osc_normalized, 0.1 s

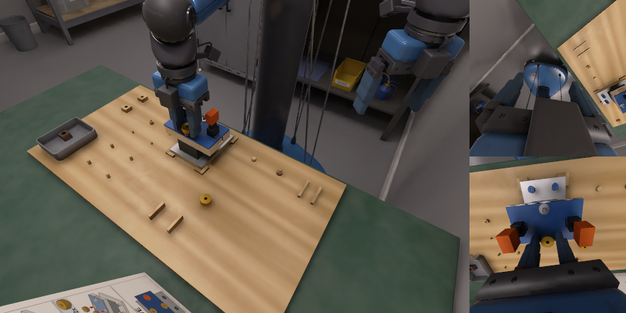R 395 -334 108, 0 0 -100, 58 81 0, 33. L 468 40 202, 0 0 -100, 0 -100 0, 94. Base. Camera 823 -280 481, -66 8 -74, 10 99 2

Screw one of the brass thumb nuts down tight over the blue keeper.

[0.001, 0.000, 0.002, 0.001, -0.001, 0.362, 0.29, 0.000, 0.000, 0.000, 0.000, 0.000, 0.000, -1.00, 0.000, 0.000, 0.000]
